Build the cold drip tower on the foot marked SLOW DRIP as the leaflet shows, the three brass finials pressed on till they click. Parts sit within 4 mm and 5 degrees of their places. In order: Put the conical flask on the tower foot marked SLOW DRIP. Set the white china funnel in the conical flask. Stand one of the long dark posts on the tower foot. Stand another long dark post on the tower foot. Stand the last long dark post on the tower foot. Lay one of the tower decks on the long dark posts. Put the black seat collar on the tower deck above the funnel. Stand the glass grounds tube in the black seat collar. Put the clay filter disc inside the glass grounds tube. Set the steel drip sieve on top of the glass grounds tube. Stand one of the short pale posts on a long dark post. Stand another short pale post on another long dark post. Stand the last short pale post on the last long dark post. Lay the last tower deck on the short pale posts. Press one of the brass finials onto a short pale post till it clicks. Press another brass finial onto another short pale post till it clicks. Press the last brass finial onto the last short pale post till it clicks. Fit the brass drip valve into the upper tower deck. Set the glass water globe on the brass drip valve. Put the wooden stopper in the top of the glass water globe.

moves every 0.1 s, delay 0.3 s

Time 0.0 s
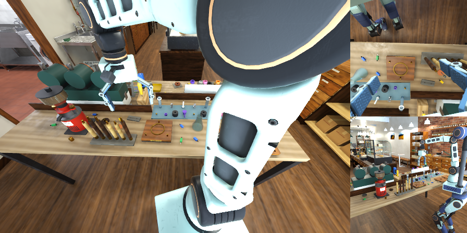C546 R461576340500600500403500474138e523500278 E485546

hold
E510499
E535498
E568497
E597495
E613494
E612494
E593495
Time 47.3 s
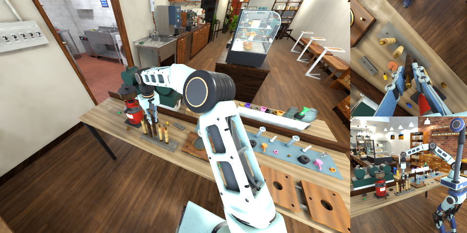C544 R470627376500600500418500443021e523535309 E525544

R508494476497501498500
R512497484497500498500
R519500487497500499500
R527499486498502499500
R539498485498505499500
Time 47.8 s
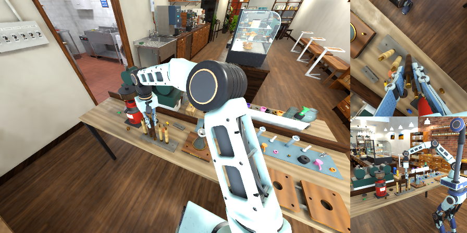C544 R471623364503600497416501446021e524528303 E525544

R547498486499507499500
R550498487499508500500e528481481
R548497488499508500500
R542498491500508500500
R533498493500507499500
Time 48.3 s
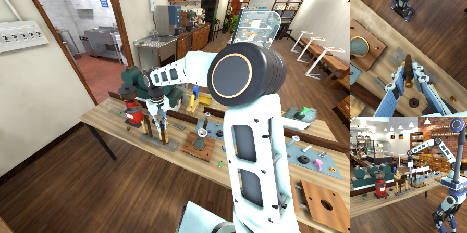C544 R488623357504600494413501451021e534519295 E525544

R524499495500505499500
R520499497500504500500
R527499495500505500500
R537499493500508500500
R545500491501510500500
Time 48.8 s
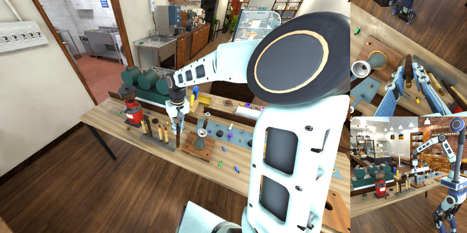C544 R509622352503600494407500464021e544512287 E525544

R550500490501511500500
R551501489501512500500
R551503489502513500500
R548505489502513499500
R542506490502512499500
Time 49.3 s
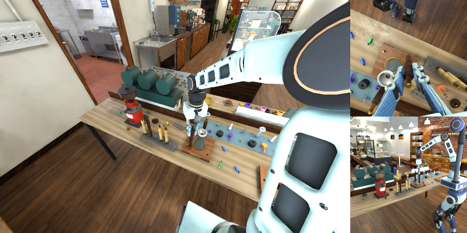C544 R530622348501600495402500479021e550508278 E525544

R532506492502509499500
R521505494502506499500
R510502497501504499500
hold
hold
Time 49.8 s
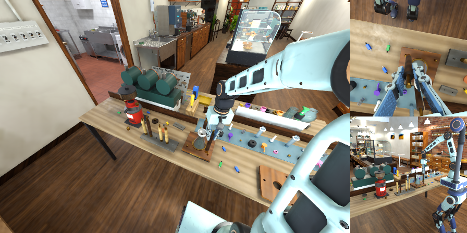C544 R554625342500600499400500501021e554505270 E525544

hold
R500500500
R499502500
R498504500
R498504500
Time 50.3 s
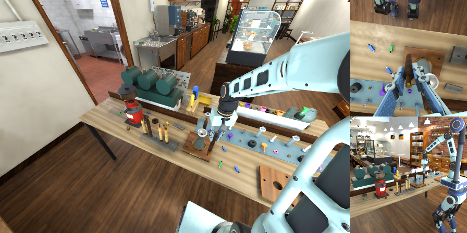C544 R556625341501600500400501504021e554505270 E525544

R498504500500500501500
R499505500
R500505500
R500505500
R500504500
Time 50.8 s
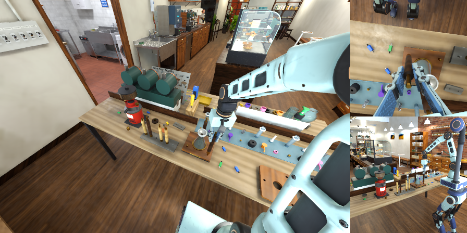C544 R556627342500600500400500504021e555505271 E525544

R499504500
R499505500
R500505500
R500504500
R500504500
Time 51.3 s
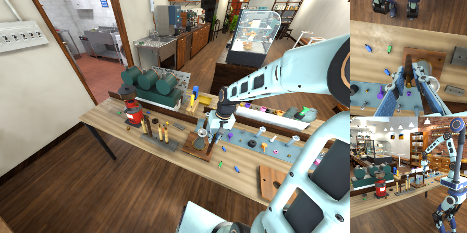C544 R556630342500600500400500504021e555506272 E525544

R500505500
R500505500
R500504500
R499502500
hold
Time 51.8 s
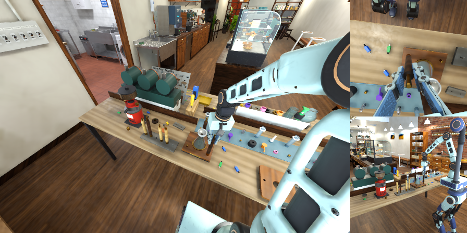C544 R556633342500600500400500504021e556506274 E525544

hold
R500501500500500500513
hold
hold
hold
